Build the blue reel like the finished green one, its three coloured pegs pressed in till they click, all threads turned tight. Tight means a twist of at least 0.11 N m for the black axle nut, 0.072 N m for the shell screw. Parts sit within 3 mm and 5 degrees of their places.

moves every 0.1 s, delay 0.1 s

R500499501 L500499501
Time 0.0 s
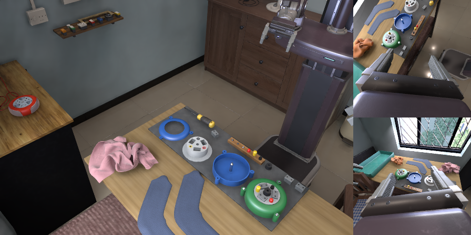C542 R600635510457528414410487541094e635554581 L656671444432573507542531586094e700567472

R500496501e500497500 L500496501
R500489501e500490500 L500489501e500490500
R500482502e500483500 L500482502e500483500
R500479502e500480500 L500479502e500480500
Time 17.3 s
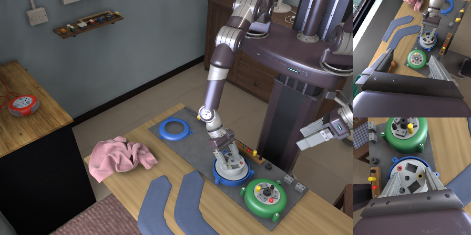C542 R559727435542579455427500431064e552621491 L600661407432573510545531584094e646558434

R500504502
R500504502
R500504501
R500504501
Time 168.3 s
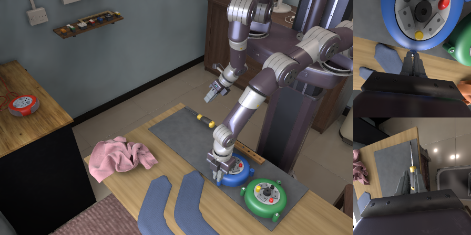C542 R541716523451587509566530569016e562598503 L546732423500600500573500432007e587622446

L502501501
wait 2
L501499501
L501498501
L502498501
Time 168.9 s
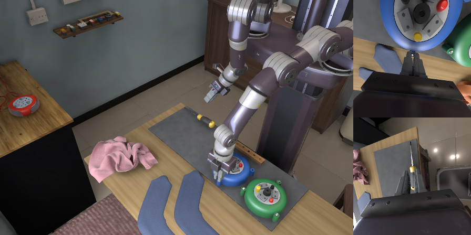C542 R541716523451587509566530569016e562598503 L547732423500600500573500432007e587622446

hold
L502500500
L502501500
L501501501
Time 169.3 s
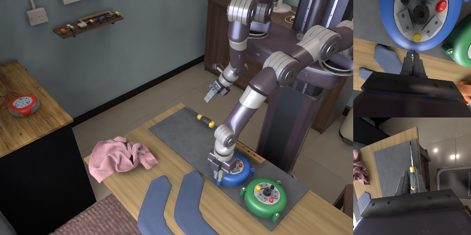C542 R541716523451587509566530569016e562598503 L547733423500600500573500432007e587622446

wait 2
L501499501
L501498501
L499498500
L497498499
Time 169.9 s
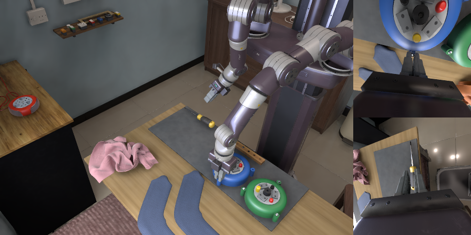C542 R541716523451587509566530569016e562598503 L547732423500600500573500432007e587622446

L497500499
L499501500
hold
hold
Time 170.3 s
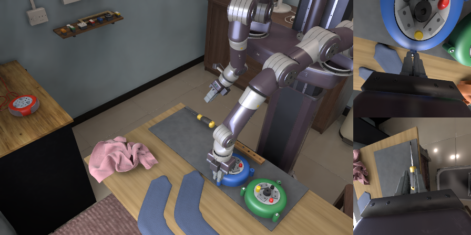C542 R541716523451587509566530569016e562598503 L546733423500600500573500432007e587623446

L501499501
L501498501
L502498502
L503498504
L502500503
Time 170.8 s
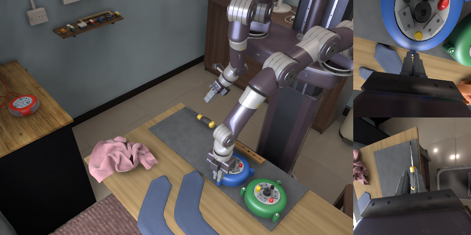C542 R541716523451587509566530569016e562598503 L546732423500600500573500432007e586622446

L501501501
L501501501
hold
hold
L501499501
